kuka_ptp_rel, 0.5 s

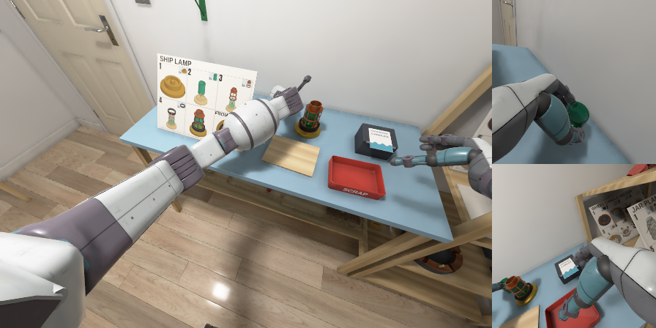R joints 40 77 -21 135 27 -56 124, 659 -314 202, 52 56 -64, 73 -69 -1, 111, tips 21 -8 153, 33 124 155, 9 124 155. L joints 80 13 -51 69 -5 -65 125, 1037 49 61, 67 -38 -64, -49 -87 0, 53, tips 21 -18 153, 30 -92 155, 6 -92 155. Torso joints 423. Base. Camera 214 21 569, 60 18 -78, 28 -96 0

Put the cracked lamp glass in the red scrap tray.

R: GRIP(111.6)
L: GRIP(35.9)
L: SET_thumb({thumb_x 1.0, thumb_y -9.5, thumb_z -1.7})
L: SET_index({index_x 0.4, index_y 7.6, index_z -1.6})
L: SET_middle({middle_x -0.1, middle_y 5.5, middle_z -1.5})
